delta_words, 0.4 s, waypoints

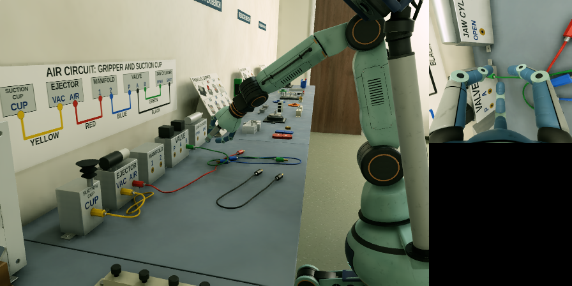R -6 292 1185, -51 70 50, 30 69 -66, 31, tips 0 -24 147, 20 12 146, -21 12 147. Base. Camera 371, 0 26 97, 100 0 0

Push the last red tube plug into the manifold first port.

R right 30 down 5 away 5 tipnear 2 cw 29 tipright 5 open 1t500499500i501500499m500500499 B499500500
